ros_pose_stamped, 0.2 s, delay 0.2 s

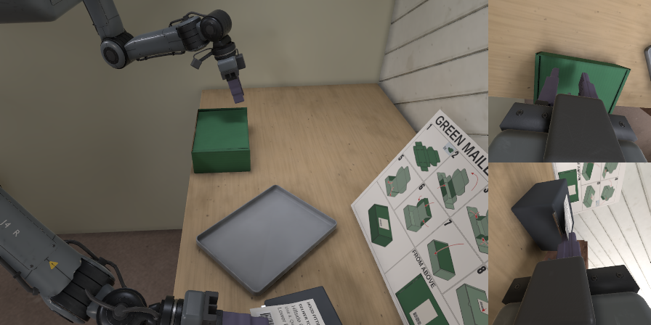R 484 -627 912, 98 -4 -20, 20 4 98, 0. L 471 66 974, 26 -8 -96, -2 -100 8, 38. Base. Camera 461 -926 1455, 2 80 -59, 100 -4 -3
right_pose: {position: {x: 0.4838, y: -0.6275, z: 0.9115}, orientation: {x: 0.546, y: 0.549, z: 0.426, w: 0.468}}
right_gripper: {position: 0.0003}
left_pose: {position: {x: 0.4709, y: 0.0659, z: 0.9739}, orientation: {x: 0.991, y: -0.004, z: 0.129, w: 0.042}}
left_gripper: {position: 0.0380}
base: {forward: 0.0000, left: 0.0000, turn_left: 0.000}

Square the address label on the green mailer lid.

right_pose: {position: {x: 0.4602, y: -0.5762, z: 0.9624}, orientation: {x: 0.552, y: 0.545, z: 0.420, w: 0.471}}
right_gripper: {position: 0.0000}
left_pose: {position: {x: 0.4703, y: 0.0657, z: 0.9736}, orientation: {x: 0.991, y: -0.004, z: 0.129, w: 0.041}}
